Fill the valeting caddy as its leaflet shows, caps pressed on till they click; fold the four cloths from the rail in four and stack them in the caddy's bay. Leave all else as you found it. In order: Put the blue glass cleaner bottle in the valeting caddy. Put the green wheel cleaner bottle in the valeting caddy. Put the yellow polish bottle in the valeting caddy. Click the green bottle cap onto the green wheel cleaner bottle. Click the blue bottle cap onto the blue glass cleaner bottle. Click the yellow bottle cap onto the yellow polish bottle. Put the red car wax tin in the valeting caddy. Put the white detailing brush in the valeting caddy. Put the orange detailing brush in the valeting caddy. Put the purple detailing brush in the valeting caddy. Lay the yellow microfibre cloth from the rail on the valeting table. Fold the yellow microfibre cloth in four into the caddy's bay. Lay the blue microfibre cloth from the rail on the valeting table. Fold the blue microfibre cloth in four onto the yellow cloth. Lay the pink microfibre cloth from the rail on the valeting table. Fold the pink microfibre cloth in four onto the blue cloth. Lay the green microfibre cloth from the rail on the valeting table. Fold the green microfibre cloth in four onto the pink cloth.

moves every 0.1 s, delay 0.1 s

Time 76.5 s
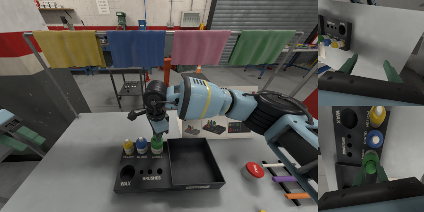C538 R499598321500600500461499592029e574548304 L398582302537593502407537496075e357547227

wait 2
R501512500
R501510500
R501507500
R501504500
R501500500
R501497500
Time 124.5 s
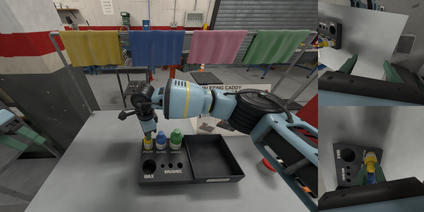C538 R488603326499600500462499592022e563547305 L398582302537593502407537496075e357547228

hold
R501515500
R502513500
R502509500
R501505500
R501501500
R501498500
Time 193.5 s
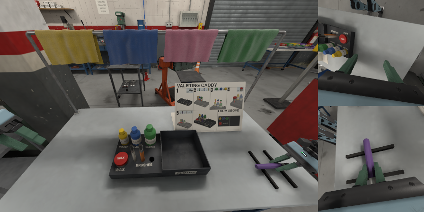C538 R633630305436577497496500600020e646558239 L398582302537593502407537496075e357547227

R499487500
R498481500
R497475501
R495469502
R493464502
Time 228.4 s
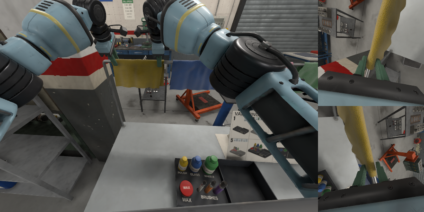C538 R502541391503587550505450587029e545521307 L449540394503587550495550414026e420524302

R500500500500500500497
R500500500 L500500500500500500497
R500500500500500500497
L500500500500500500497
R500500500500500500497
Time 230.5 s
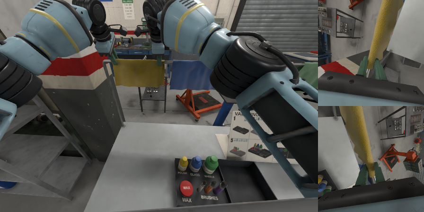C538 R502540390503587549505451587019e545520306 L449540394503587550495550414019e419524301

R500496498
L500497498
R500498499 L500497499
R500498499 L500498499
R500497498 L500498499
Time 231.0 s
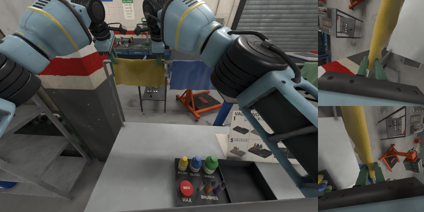C538 R502539390503587549505450587019e545520306 L449538393503587550495550413019e419524301

R500497498 L500498499
L500498499
R500500500500500500497 L500499500500500500497
R500501500 L500500500
R500500500 L500499500500500500497
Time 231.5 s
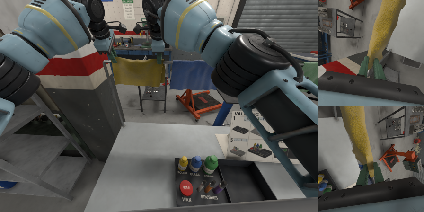C538 R502538389503587550505450586016e545519307 L448537393503587550495550414015e419523301

R500500500500500500497 L499499500
R500499500 L500499500500500500497
R500500500500500500497 L500499500
R500499499 L500499500500500500497
R501500500500500500497 L500499500
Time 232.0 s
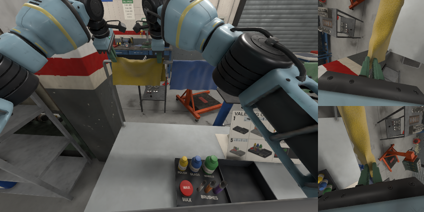C538 R502537389503586550505450586010e546519307 L448536392503587550495550414007e419523301

R500499501 L500500501500500500497
R501499502500500500497
R501499501 L500501499
R502497504501501501500 L500501499
R501498505 L500502500
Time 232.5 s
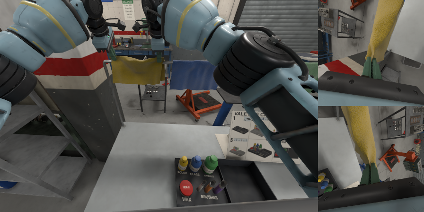C538 R502536388503587549504451587003e547518307 L448535392503586551495551414003e419522301

L500501501499500500508
R501500503501500500508
hold
hold
hold
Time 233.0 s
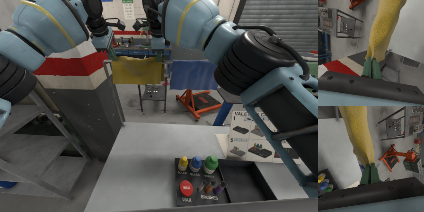C538 R502536388502587550505450587003e547518306 L448535392503587550495550414003e419522301

hold
hold
hold
hold
hold
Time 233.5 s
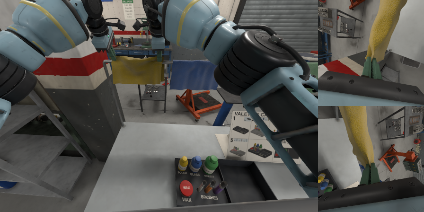C538 R502536388502587550505450587003e547518306 L448535392503587550495550414003e419522301

hold
hold
hold
hold
hold
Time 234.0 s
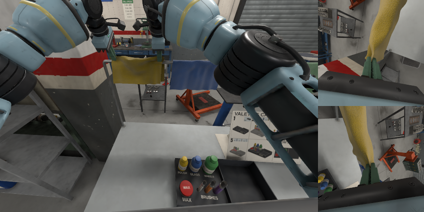C538 R502536388502587550505450587003e547518306 L448535392503587550495550414003e419522301

hold
hold
hold
hold
hold
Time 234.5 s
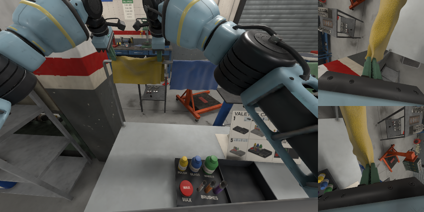C538 R502536388502587550505450587003e547518306 L448535392503587550495550414003e419522301

hold
hold
hold
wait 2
R500499501501500499504 L500499501500500500504
R500496500 L500496500501500500500
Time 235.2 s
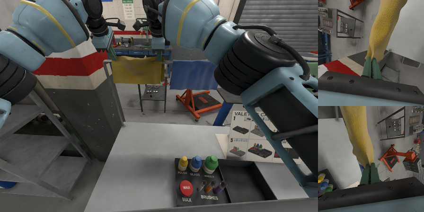C538 R502536388502587550505450587003e547518306 L448535392503587550495550414003e419522301

R500491499502500500500 L500490499503500500500
R500486497504500500500 L499485497504500500500
R500482495505500500500 L499482495504500500500
R500481494505500500500 L499482495505500500500
R500482494505500500500 L499482495505500500500
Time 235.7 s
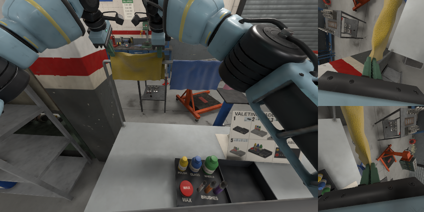C538 R502530387503584554505446584003e549515305 L448529390503584554495554416003e417520299

R499483494505500500500 L499483494505500499500
R499485492504500500500 L499484492505500499500
R500485490504500500500 L498485490504500500500
R500486487503500500500 L499485487503500500500
R499488485502500500500 L499487486503500500500
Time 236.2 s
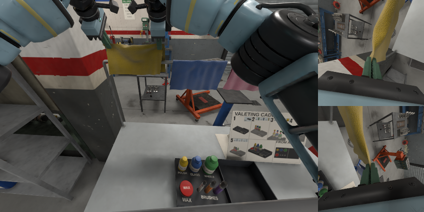C538 R502521382503579561505438579003e554511304 L448520386504579561495561421003e411518296

R499489484502500499500 L499488484502500500500e486494491
R499489483502500499500 L498489483502500500500
R499490482502500500500 L498489482502500500500
R499490482502500500500 L499489482502500499500
R499492484502500500500 L499491484502500499500
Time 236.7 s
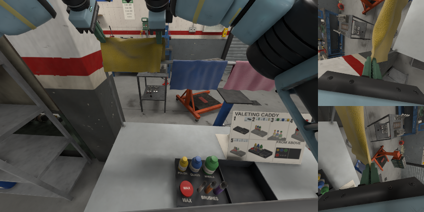C538 R502514373504576565504435576003e559507302 L447514377504576565495565424003e404516292

R499493487 L499494487
R499495491501500500500 L500496491501500500500
R499497495 L500497494
R500499498
hold
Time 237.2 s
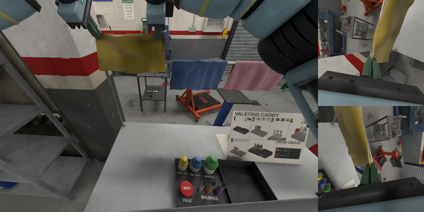C538 R501511367504574567504433574003e562505301 L447510371504574567496567426003e400515289

hold
hold
hold
hold
hold
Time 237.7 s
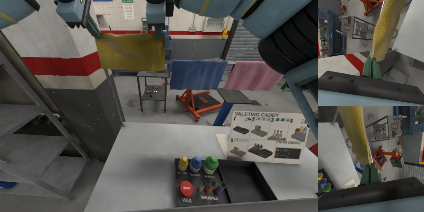C538 R501511367504575567504433574003e562505301 L447510371504575566496567426003e400515289

hold
hold
hold
hold
hold
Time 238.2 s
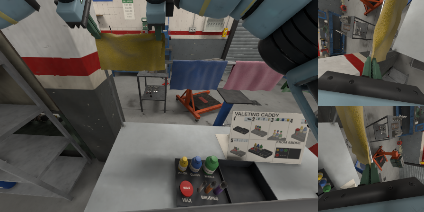C538 R501511367504575567504433574003e562505301 L447510371504575566496567426003e400515289

hold
hold
hold
hold
hold
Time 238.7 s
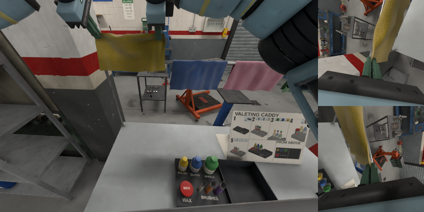C538 R501511367504575567504433574003e562505301 L447510371504575566496567426003e400515289

hold
hold
hold
hold
hold
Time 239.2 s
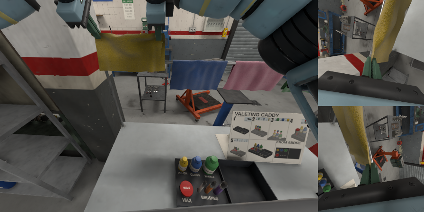C538 R501511367504575567504433574003e562505301 L447510371504575566496567426003e400515289

hold
hold
hold
hold
hold
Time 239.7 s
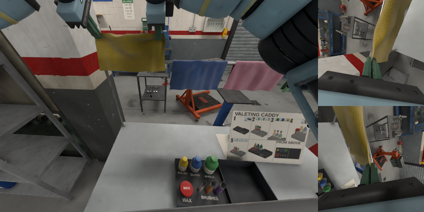C538 R501511367504575567504433574003e562505301 L447510371504575566496567426003e400515289

hold
hold
hold
hold
hold
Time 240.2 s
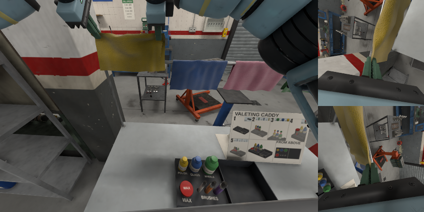C538 R501511367504575567504433574003e562505301 L447510371504575566496567426003e400515289

hold
hold
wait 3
B497502499
B487507494
B474514488
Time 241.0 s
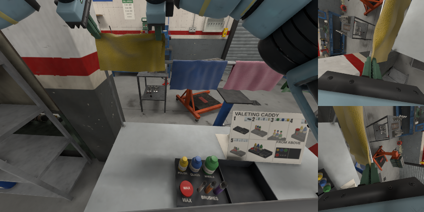C538 R501511367503575566504433575003e561505301 L447510371504575566496567425003e399515289

B462521483
B454527480
B450529478
B451529478
B456525480
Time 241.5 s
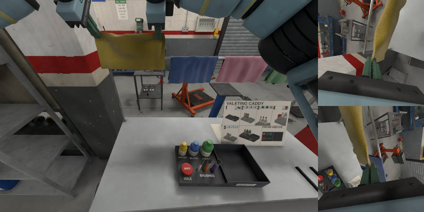C538 R501511367503574567504433574003e562505302 L447510371504574567496567426003e400515290

B465520484
B476513489
B490506495
hold
hold
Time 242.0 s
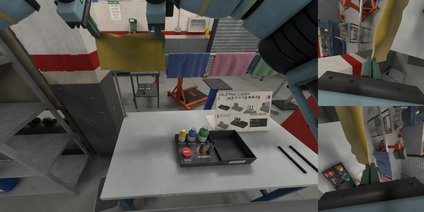C538 R501510367504574567504433574003e562505303 L447510371504574567496567426003e400515291

hold
hold
hold
hold
hold
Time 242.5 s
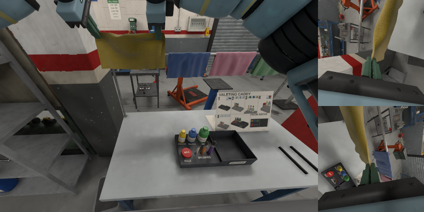C538 R501511367504574567504433574003e562505301 L447510371504574567496567426003e400515290

hold
hold
R500499499 L500499499
R500500499 L500500499
hold
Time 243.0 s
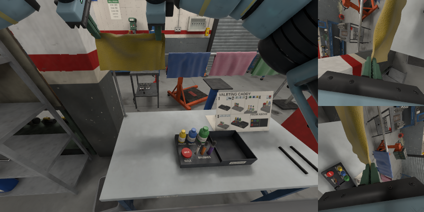C538 R501511367504575567504433574003e562505301 L447510371504575567496567426003e400515289

hold
hold
hold
hold
hold
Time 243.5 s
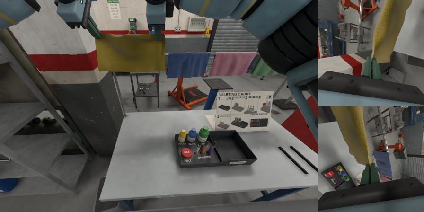C538 R501511367504575567504433574003e562505301 L447511371504575566496567426003e400515289

hold
hold
hold
hold
hold
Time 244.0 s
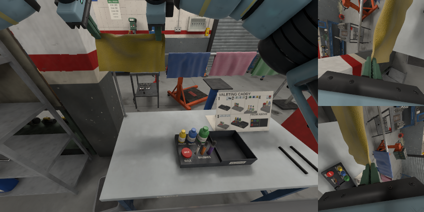C538 R501511367504575567504433574003e562505301 L447511371504575566496567426003e400515289

hold
hold
hold
hold
hold
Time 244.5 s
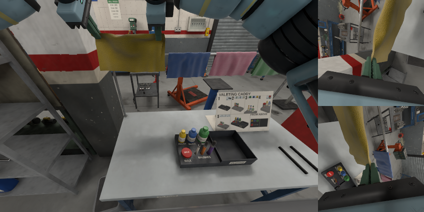C538 R501511367504575567504433574003e562505301 L447511371504575566496567426003e399515289

hold
hold
hold
hold
hold
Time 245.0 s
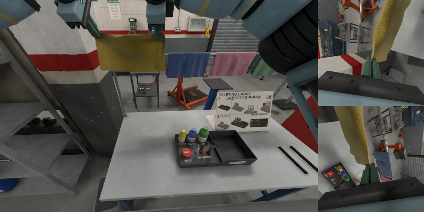C538 R501511367504575567504433574003e562505301 L447511371504575566496567426003e399515289

hold
hold
hold
hold
hold
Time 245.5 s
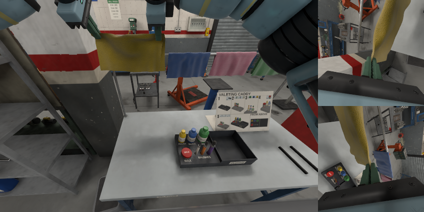C538 R501511367504575567504433574003e562505301 L447511371504575566496567426003e399515289

hold
hold
hold
hold
hold
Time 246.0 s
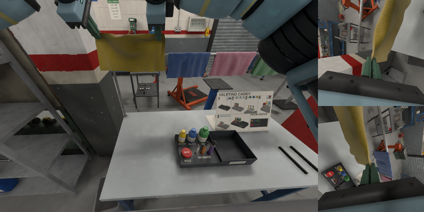C538 R501511367504575567504433574003e562505301 L447511371504575566496567426003e399515289

hold
hold
hold
hold
R500505500 L500505500
R499511501 L499511500
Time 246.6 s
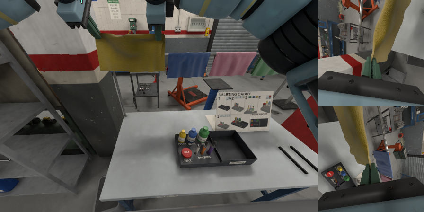C538 R501511367504575567504433574003e562505301 L447511371504575566496567426003e399515289

R499522502500499500500 L499521500500499500500
R499530502 L499530500
R499539502499499500500 L498539500500499500500
R497544502499498500500 L498543500499498500500
R497546503 L497545499e485520497
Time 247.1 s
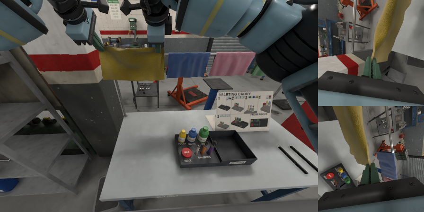C538 R501524367503575566503434575003e566511305 L446524371503575566497567425003e394523289

R498545503499499500500 L498545499500499500500e486519496
R498546502499498500500 L498546499500499500500e487521497
R497546502 L498546500500498500500e490521498
R498547503500499500500 L498547500499498500500e491521498
R498544503500498500500 L498544499
